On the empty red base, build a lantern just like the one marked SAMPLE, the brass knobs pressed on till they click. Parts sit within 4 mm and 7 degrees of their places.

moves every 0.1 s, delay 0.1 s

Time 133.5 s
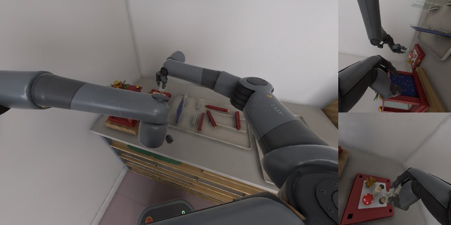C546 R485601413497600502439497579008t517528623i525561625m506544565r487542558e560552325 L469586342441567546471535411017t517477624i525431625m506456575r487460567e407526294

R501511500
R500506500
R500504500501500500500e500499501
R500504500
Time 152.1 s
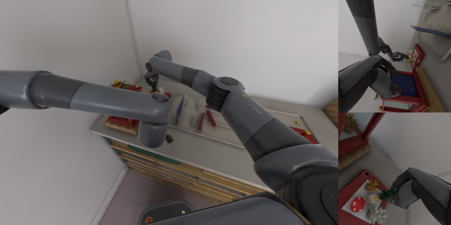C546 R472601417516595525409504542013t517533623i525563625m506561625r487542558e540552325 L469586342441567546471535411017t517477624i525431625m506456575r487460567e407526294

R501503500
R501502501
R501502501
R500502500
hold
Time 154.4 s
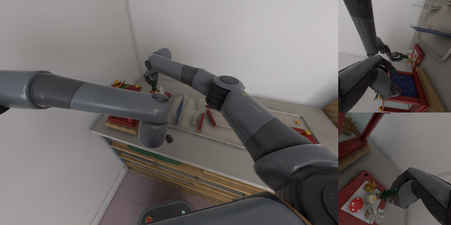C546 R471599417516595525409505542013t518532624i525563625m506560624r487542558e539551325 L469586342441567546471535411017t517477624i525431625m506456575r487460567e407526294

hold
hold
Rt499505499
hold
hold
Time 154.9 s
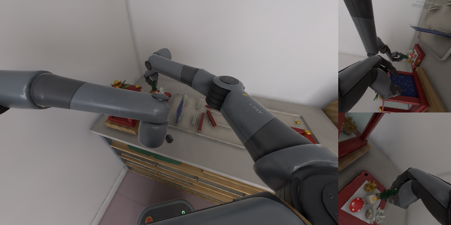C546 R471599417516595525409505542013t517532624i525562625m506560624r487542558e539551325 L469586342441567546471535411017t517477624i525431625m506456575r487460567e407526294

R500501500
R499502501
hold
hold
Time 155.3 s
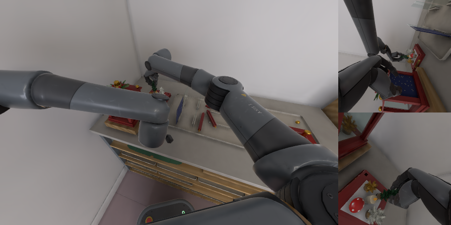C546 R471600417516596525409505542013t517532624i525562625m506560624r487542558e539551325 L469586342441567546471535411017t517477624i525431625m506456575r487460567e407526294

hold
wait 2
R500502500
R500503500
R501504500
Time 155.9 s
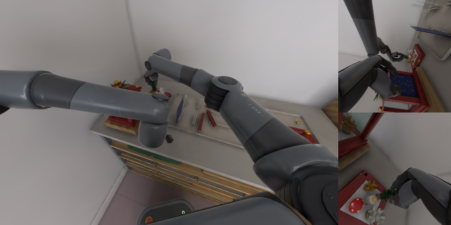C546 R471600417516595525409504542013t517532624i525562625m506560624r487542558e538551325 L469586342441567546471535411017t517477624i525431625m506456575r487460567e407526294

R501503499
R500503499
R500503500
hold
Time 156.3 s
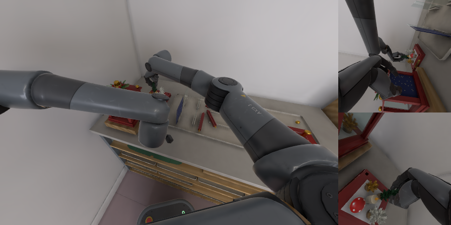C546 R471601417516595525409505542013t517532624i525562625m506560624r487542558e539552325 L469586342441567546471535411017t517477624i525431625m506456575r487460567e407526294

hold
hold
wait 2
R500502500t501503499i500498499m500499499
R500503500t500499500i500499500m500499500
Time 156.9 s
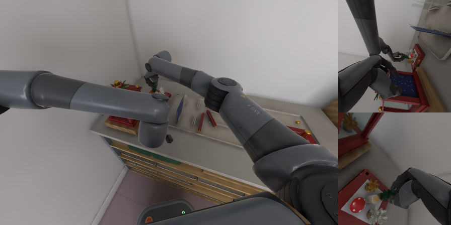C546 R471602417516595525409505542013t517532624i525562625m506560625r487542558e539552325 L469586342441567546471535411017t517477624i525431625m506456575r487460567e407526294

Ri500501500m500501500
Rt500499500i500502500m500502500
Rt500498500i500503500m500503500
Rt500497500i500504500m500504500
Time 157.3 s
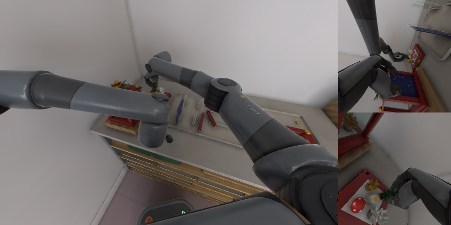C546 R471603417516595525409505542016t517530624i525563625m506562624r487542558e538553325 L469586342441567546471535411017t517477624i525431625m506456575r487460567e407526294

Rt500494500i501506500m500507500r500499503
Ri500504500r500499505
Rt500497500r500498506
Rr500499505
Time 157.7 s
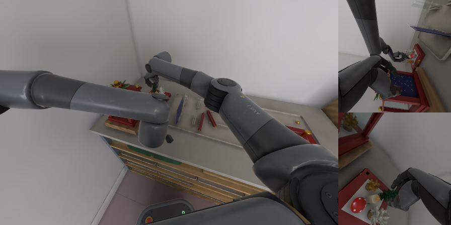C546 R471603417516595525409505542028t516524624i526569625m506568624r487541561e538553325 L469586342441567546471535411017t517477624i525431625m506456575r487460567e407526294

R500496500r500499504
R500488500
R500481499
R500479499
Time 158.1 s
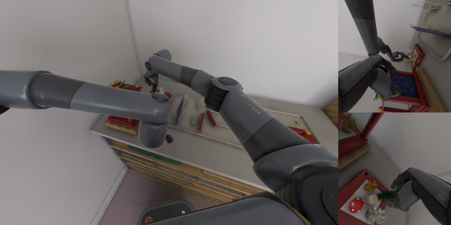C546 R471599417516595525409504542029t516524624i526569625m506569624r487540566e539552325 L469586342441567546471535411017t517477624i525431625m506456575r487460567e407526294

R500479500
R500481500
R500486500
hold
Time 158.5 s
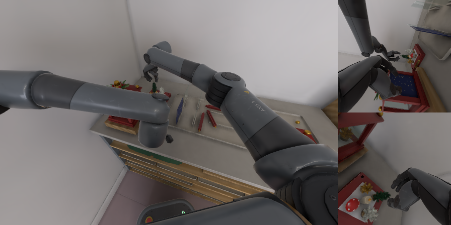C546 R471591417516595525409504542029t516524624i526569625m506569624r487540566e539548325 L469586342441567546471535411017t517477624i525431625m506456575r487460567e407526294

hold
hold
Rt500499500i500502501m500499500
Rt500492501i501511502m500492496
Rt500479501i502524502m500479478
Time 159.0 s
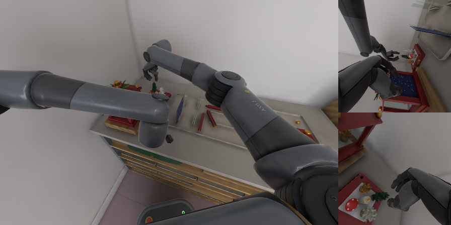C546 R471590417516595525409505542029t516524624i526570625m506569624r487540566e539547325 L469586342441567546471535411017t517477624i525431625m506456575r487460567e407526294

Rt500469499i503531499m500478464
Rt501471497i503525497m500486460
Rm500494472
Rm500497488
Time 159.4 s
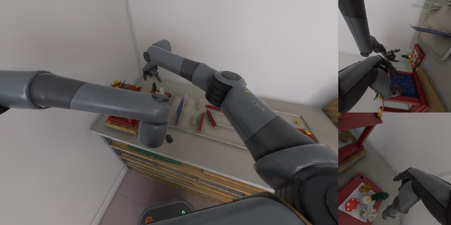C546 R471590417516595525409505542065t517493623i529602625m506545584r487540566e539547325 L469586342441567546471535411017t517477624i525431625m506456575r487460567e407526294

Rm500499494
hold
Rt500499500i500501500
hold
hold
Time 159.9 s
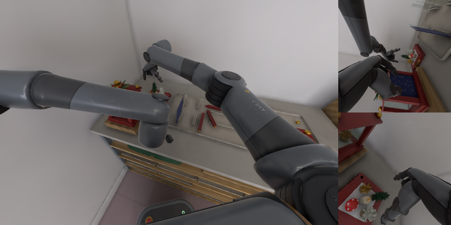C546 R471590417516595525409505542071t517487622i529605624m506544575r487540566e539547325 L469586342441567546471535411017t517477624i525431625m506456575r487460567e407526294

hold
R506488498499500501500t500505502i500494501
R515478496497501501500t500511502i499489501e517488501
R531482491496501502500i499489500e538491502
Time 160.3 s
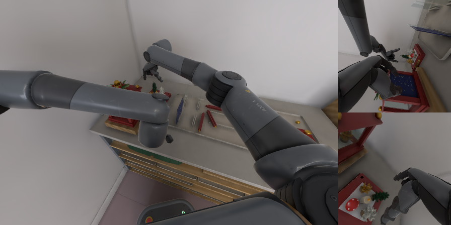C546 R472589417516596524409504542069t517488622i529603625m506544575r487540566e540547325 L469586342441567546471535411017t517477624i525431625m506456575r487460567e408526294

R547492485495501503500t499511500i499492499e557499500
R555499482494502503500t499511500i499493499e564503493
R556499482495502503500t500510500i499489500e558502490
R554500482495501503500t500512500i499488500e552503486
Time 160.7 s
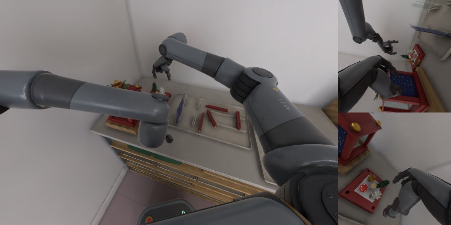C546 R489584411513598518410504544048t517502624i527590625m506544575r487540566e561545325 L469586342441567546471535411017t517477624i525431625m506456575r487460567e407526294

R553500482494501503500t500511500i499489500e547501482
R552501482494501502500t500510500i499488500e541499482
R554500482494502502500t500508500i499488500e540498478
R554499482494502503500t500507500i499494500e537497477
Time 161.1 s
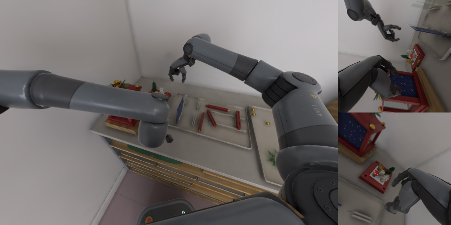C546 R512583403509599511411503545028t517515624i526575625m506544575r487540566e583545318 L469586342441567546471535411017t517477624i525431625m506456575r487460567e407526294

R555500482494501503500t500508500i500496500e534497475
R554500483495501502500t500500499i499495499e530494475
R554501483495502502500t500504499i499492498m500500497r500501498
R554500482494502503500t500503500i500499500m500499500r500500501
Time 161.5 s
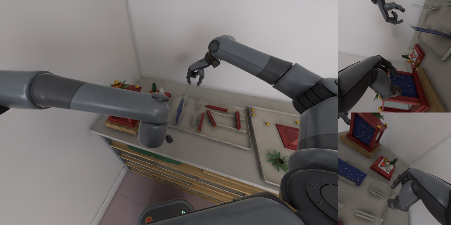C546 R536584396505600503412503547017t517523624i525567625m506544575r487540566e598543307 L469586342441567546471535411017t517477624i525431625m506456575r487460567e407526294

R554499482494501503500t500504500i500499500r500500501
R554500483495501503500t500500501i500504501m500500502
R553500483495502502500t500501500
R553500483495502502500
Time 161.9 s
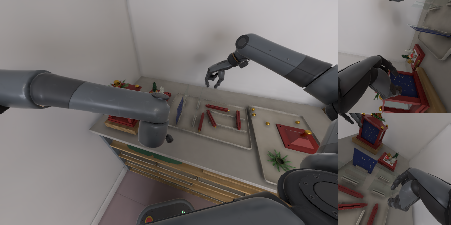C546 R559583388501600496413503549012t517525624i525564625m506543575r487540567e608541296 L469586342441567546471535411017t517477624i525431625m506456575r487460567e407526294

R553501483494501503500
R553505483494501503500e507493486
R551511484494502503500
R547521486494502503500
